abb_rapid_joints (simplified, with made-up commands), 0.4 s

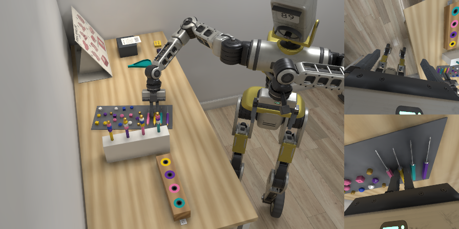R joints 94 135 -120 107 97 -49 -51, 154 -547 23, 36 11 -93, -28 96 0, 12. L joints 116 7 -89 81 -65 98 -104, 402 -33 340, 0 0 -100, 0 -100 0, 110. Torso joints 463. Base. Camera 1224 -125 1113, -69 -21 -69, -28 96 -2
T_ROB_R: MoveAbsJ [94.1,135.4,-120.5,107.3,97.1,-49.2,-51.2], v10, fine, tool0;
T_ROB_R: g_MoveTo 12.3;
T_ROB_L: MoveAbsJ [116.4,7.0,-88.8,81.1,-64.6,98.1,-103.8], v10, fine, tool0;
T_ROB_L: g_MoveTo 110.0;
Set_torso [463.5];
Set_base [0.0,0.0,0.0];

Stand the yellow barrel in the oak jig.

T_ROB_R: MoveAbsJ [88.8,139.2,-106.7,116.8,98.6,-57.2,-44.2], v200, fine, tool0;
T_ROB_R: g_MoveTo 0.4;
T_ROB_L: MoveAbsJ [116.3,7.0,-88.9,81.2,-64.7,98.0,-103.8], v10, fine, tool0;
